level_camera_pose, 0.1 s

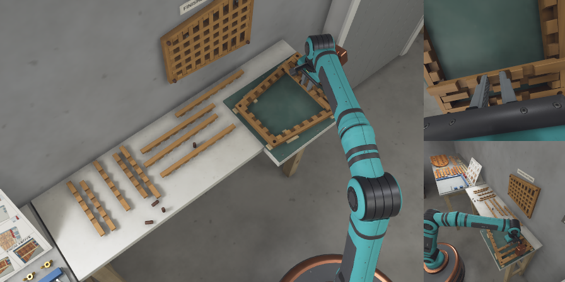R 345 1359 944, -1 100 2, -61 -2 79, 20. Camera 1419, -1 89 46, 100 1 0
R586840486499600502439498579020

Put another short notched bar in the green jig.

R586841486499600502439498579000
